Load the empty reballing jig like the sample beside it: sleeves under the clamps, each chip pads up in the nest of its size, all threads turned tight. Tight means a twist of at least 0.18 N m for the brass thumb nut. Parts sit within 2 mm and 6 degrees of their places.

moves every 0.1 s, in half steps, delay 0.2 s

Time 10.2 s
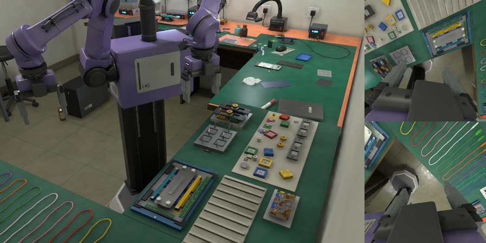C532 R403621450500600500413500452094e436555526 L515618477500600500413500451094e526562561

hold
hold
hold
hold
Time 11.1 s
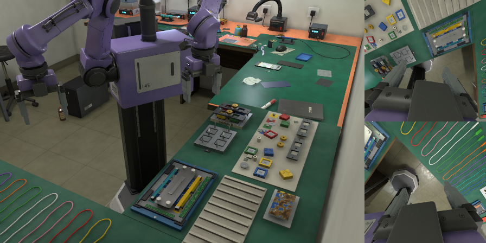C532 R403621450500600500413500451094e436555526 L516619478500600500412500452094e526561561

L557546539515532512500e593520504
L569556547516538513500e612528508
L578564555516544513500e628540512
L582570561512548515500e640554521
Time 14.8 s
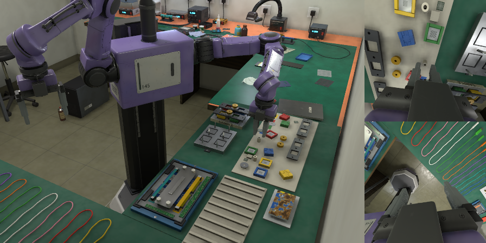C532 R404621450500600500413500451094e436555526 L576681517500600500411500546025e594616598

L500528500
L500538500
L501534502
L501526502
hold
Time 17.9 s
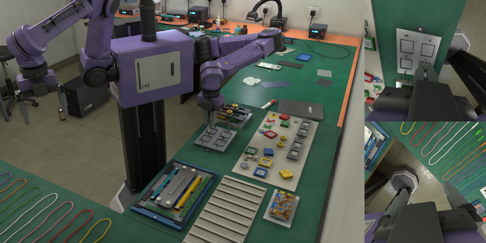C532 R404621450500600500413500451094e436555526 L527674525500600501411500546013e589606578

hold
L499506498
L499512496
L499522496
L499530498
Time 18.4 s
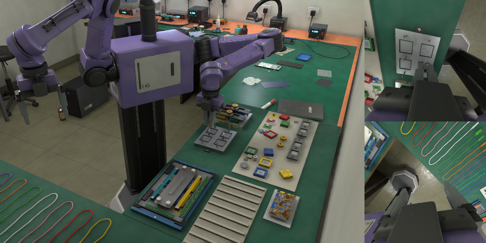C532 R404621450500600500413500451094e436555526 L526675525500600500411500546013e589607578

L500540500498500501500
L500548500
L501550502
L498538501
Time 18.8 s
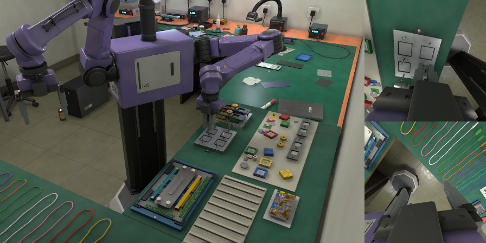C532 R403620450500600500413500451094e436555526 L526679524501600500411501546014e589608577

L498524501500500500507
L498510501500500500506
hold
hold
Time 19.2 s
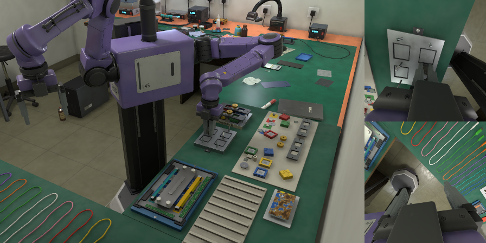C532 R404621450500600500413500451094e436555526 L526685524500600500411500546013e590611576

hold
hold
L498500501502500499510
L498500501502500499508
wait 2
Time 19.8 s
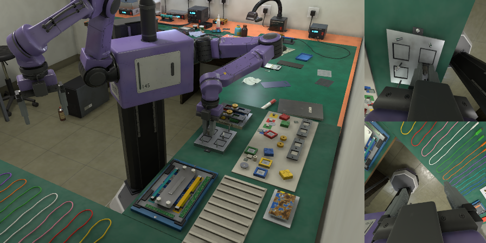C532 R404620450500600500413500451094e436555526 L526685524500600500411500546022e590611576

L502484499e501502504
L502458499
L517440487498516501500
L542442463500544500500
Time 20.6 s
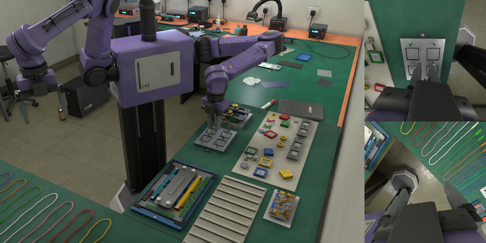C532 R403620450500600500413500451094e436555526 L532675518500600500425500566020e590609578

L596512413499604498500e500544483
L596514413499604498500e495542474
L596516413497604499500e494544472
L594518414497604499500e489544466
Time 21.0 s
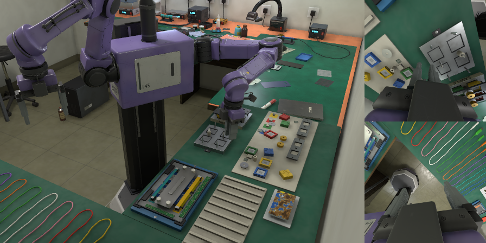C532 R404620450500600500413500451094e436555526 L547676505500600500472499596020e590615577

L588518421497596499500
L574522434499584498500
L553518453499560498500
L530512472499536498500
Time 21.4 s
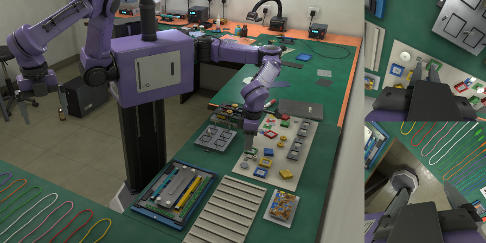C532 R404621450500600500413500451094e436555526 L562679491499600500526500597020e589622572

hold
hold
hold
L500500500
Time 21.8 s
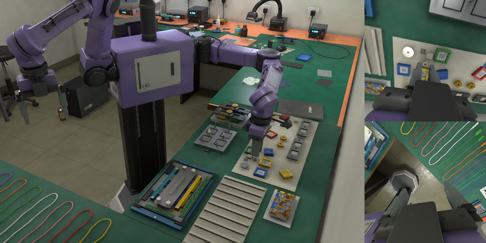C532 R404621450500600500413500451094e436555526 L567681487500600500546500589020e587625568

L500504500
L500516500
L501532502
L501538502
L500536500
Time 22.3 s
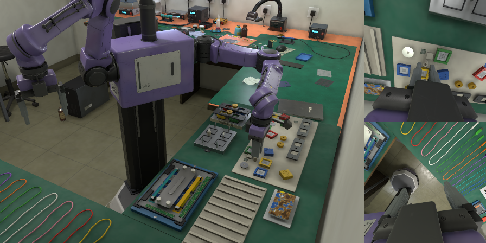C532 R404621450500600500413500451094e436555526 L567682487500600500546500589020e587625568

L500526500e498520501
Re500502500 L500516500e500514500
hold
hold
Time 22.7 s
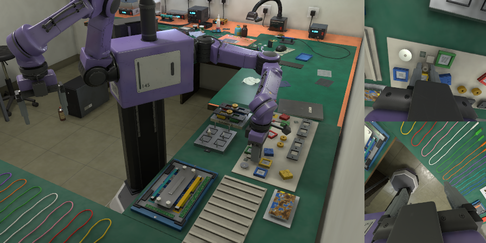C532 R404620450500600500413500451094e436555526 L567687487500600500546500589020e587627568

hold
L500500500500500500489
hold
hold
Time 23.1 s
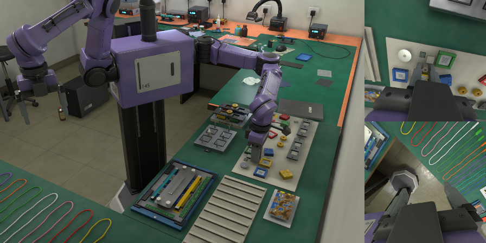C532 R404621450500600500413500451094e436555526 L567688487500600500546500589020e587628568

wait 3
L495478504500488500500
L490458512500474500500
L477444525500450500500
L465446543500430500500e514462527
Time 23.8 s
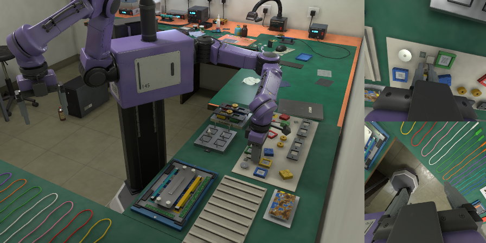C532 R404621450500600500413500451094e436555526 L567687487500600500543500590013e587628568

L452456556501416502500
L446468562501410502500
L444478568501408502500
L440484569503406501500e511470536
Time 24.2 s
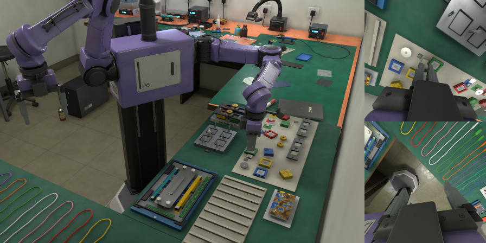C532 R403620450500600500413500451094e436554526 L561678493500600499508501600013e589622572

L441488571503406501500
L441490571503406501500
L440490569500406500500
L442492568500408500500e504472528
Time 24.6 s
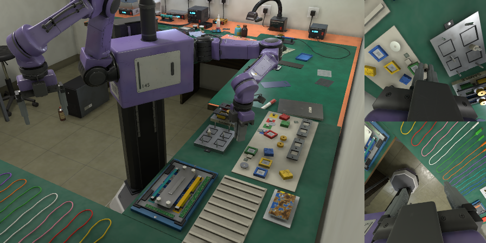C532 R404621450500600500413500451094e437555526 L552676504500600500458501591013e591617578

L446496562501416502500
L454500553501428502500
L469502537503450501500
hold
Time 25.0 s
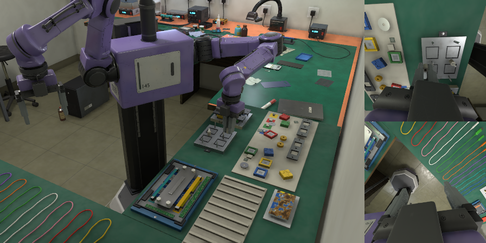C532 R403621450500600500413500451094e436555526 L543674514500600499420501560013e592612582

hold
hold
hold
hold
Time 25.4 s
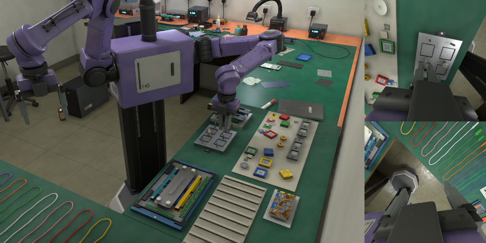C532 R404621450500600500413500451094e436555526 L540675518500600500411500546013e592610584

L500504500
L500512500
L500522500
L500530500
L500538500
L500542500
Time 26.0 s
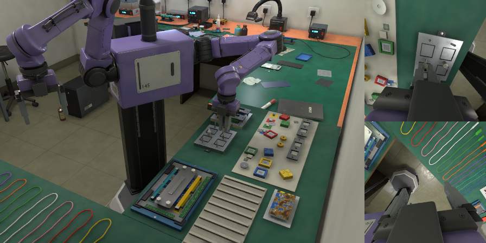C532 R404621450500600500413500451094e436555526 L540676518500600500411500546013e592610583

L500540500e503524497
L500532500
L500520500
L500510500
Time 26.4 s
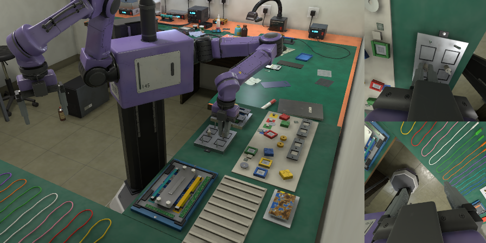C532 R404621450500600500413500451094e436555526 L540682518500600501411500546013e592613582

hold
hold
hold
L500500500498500501510
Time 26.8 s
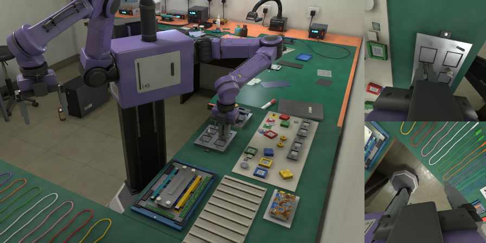C532 R404620450500600500413500451094e436555526 L540685518500600500411500546013e592615582

L500500500498500501507
hold
L500500500500500500500
L500484500
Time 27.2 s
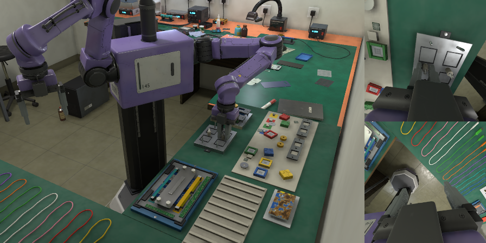C532 R404621450500600500413500451094e436555526 L541685518500600500411500546020e592615583

L500456500
L520436508
L554432525
L592448541500500500525e515504599
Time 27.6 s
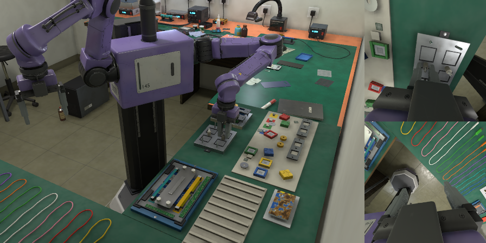C532 R404621450500600500413500451094e436555526 L541682518500600500411500546020e592614583

L619472552
L632494558
L637508560
L640514561
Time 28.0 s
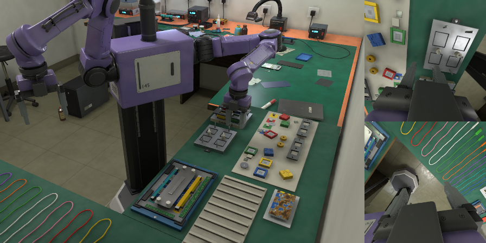C532 R403620450500600500413500451094e436555526 L554674524500600499411500546045e594613595

L640516561502498499500
L641516563
L642516563
L640516561
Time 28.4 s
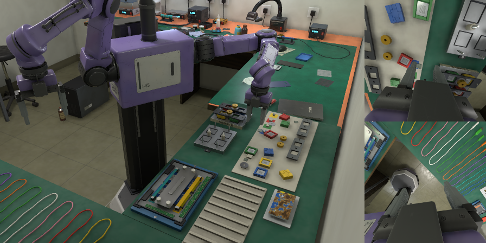C532 R403621450500600500413500451094e436555526 L576675533499600499411500546045e593618614

L635518559
L620518554
L599520544
L571516531
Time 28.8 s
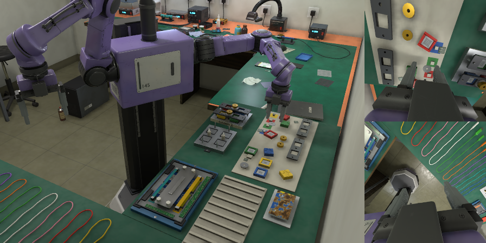C532 R404621450500600500413500451094e436555526 L598678542499600500411499546045e590621625

L541512519
hold
hold
hold
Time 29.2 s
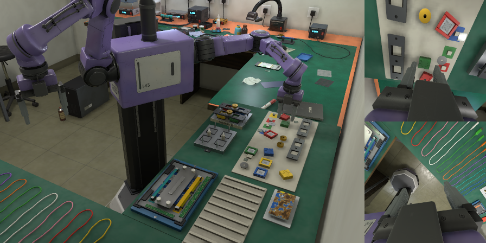C532 R404620450500600500413500451094e436555526 L609680547499600500411499545045e589623629

hold
L499516498
L499532496
L499540496499502498500
L499536498
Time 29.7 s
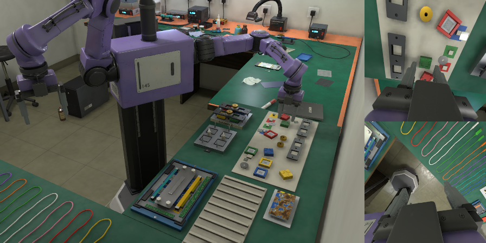C532 R404620450500600500413500451094e436555526 L609682547500600500411500545045e589623629

L500524500
L500514500500500500500
L500508500
hold
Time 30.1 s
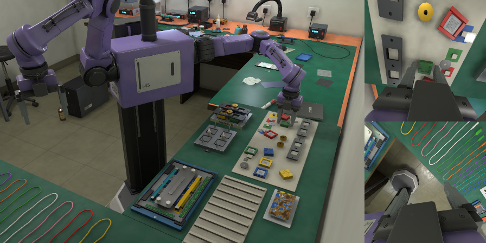C532 R404620450500600500413500451094e436555526 L609687547500600500411500546045e589623628

hold
L500500500500500500485
hold
hold
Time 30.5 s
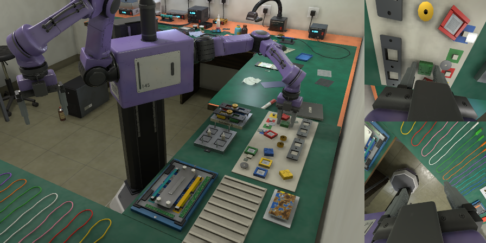C532 R404621450500600500413500451094e436555526 L609688547500600500411500546040e589623628

hold
L500498500500500500496
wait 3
L496476500
L485452495
L457434486
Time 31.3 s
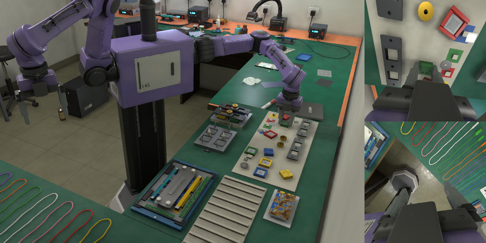C532 R404621450500600500413500451094e436555526 L609688547500600500411500546033e589623628

L425434475
L395448464
L380464457
L371478456
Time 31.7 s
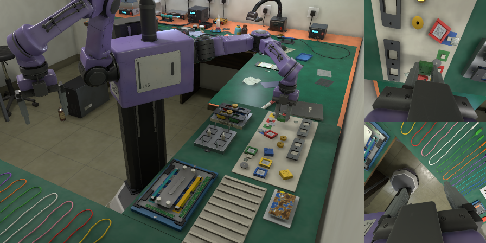C532 R404620450500600500413500451094e436555526 L602678545501600500411501546033e589623628

L366486455e519486446
L366490455
L364492456
L366490454
